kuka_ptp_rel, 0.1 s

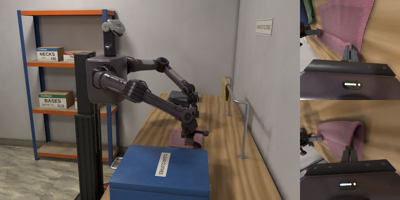R joints 88 42 -119 80 -28 36 -40, 551 -115 32, 0 70 -72, 0 -72 -70, 3. L joints 90 42 -122 81 -25 36 -38, 552 118 32, 0 -69 -72, 0 72 -69, 3. Torso joints 686. Base. Camera 599 -1599 674, -18 95 -26, 98 18 0

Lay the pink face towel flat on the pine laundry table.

R: PTP_REL {A1 0.14, A2 0.34, A3 0.04, A4 0.65, A5 -0.07, A6 -0.32, A7 0.07}
R: GRIP(0.0)
L: PTP_REL {A1 0.05, A2 0.36, A3 0.00, A4 0.68, A5 -0.01, A6 -0.39, A7 -0.01}
L: GRIP(2.4)
